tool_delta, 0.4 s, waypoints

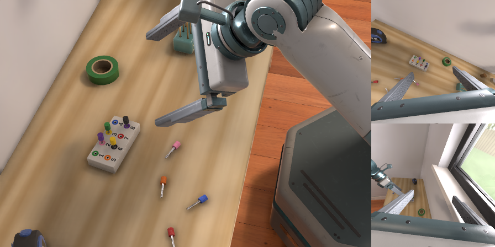R -101 279 798, -55 51 -66, -82 -16 55, 128. L -48 561 541, -59 75 31, -11 -45 89, 128. Camera 710, -1 78 62, 100 2 0

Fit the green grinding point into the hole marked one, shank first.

R500500500500500500500 L501523562527501496500
